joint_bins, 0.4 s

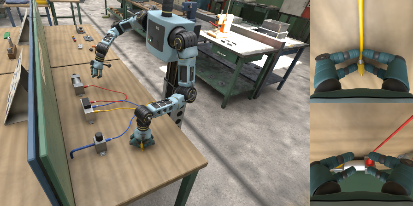R joints 42 60 -68 117 43 -71 -28, 455 -233 87, 35 0 -94, 5 100 2, 26, tips 19 -21 109, 19 21 109, -19 20 109, -19 -20 109. L joints -5 18 15 97 19 -97 -35, 375 395 -8, 0 0 -100, -92 40 0, 3, tips 19 9 109, 19 -10 109, -19 -15 109, -19 14 109. Torso joints 826. Base. Camera 673 956 757, -43 -68 -60, -87 48 8

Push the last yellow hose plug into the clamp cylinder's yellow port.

117 188 133 170 146 133 138 59 128 128 128 128 128 128 128 128 128 128 128 128 126 128 129 135 128 126 129 0 128 124 123 128 135 121 128 138 121 128 118 121 128 128 128 128
